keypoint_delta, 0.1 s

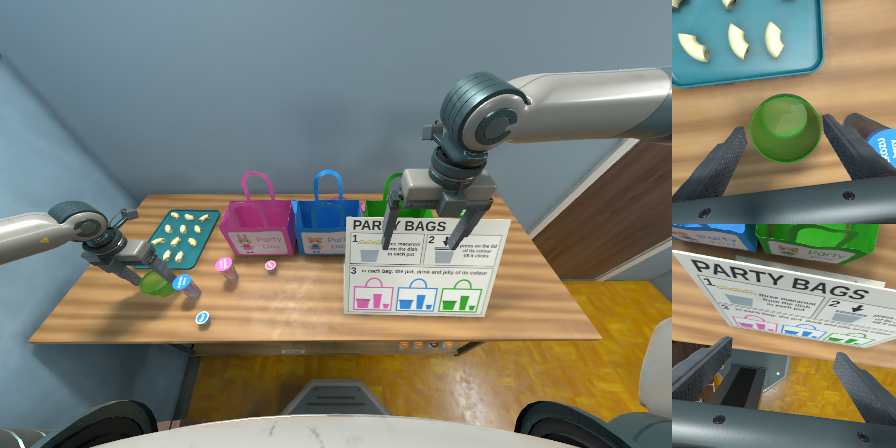R 172 372 275, 0 100 0, 100 0 0, 128. L -531 605 309, 1 100 0, 100 -1 1, 96. Base. Head 0 49. Camera 659, 0 75 66, 100 0 0

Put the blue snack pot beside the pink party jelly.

R504498510500499500500499500 L500489500 B500500500
